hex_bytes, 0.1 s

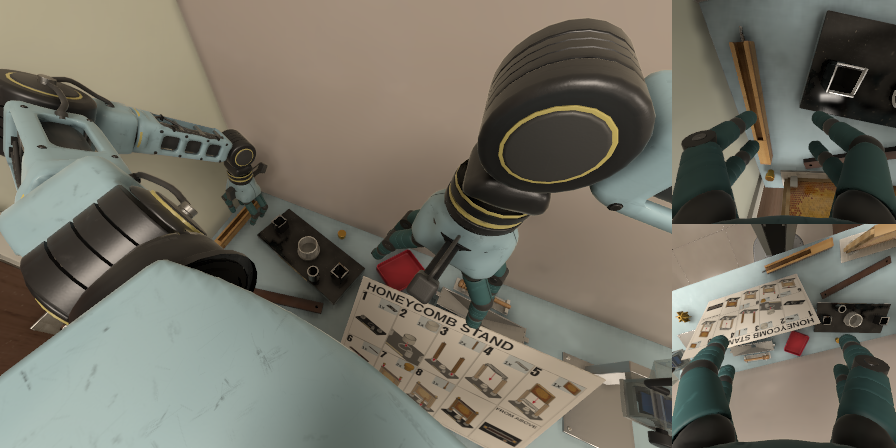R 118 308 130, 0 100 0, -76 0 65, 112, tips 19 -66 131, 19 66 131, -19 66 131, -19 -66 131. L -258 629 455, -15 99 -7, 85 9 -53, 56, tips 19 37 131, 19 -36 131, -19 -36 131, -19 37 131. Base. Camera 1602, 0 84 55, 100 0 0

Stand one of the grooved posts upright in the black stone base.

80080080080080080000080080080080080080080080080080080080080F7958A98077D97D67EA800800800800800800800800800800800800800800800
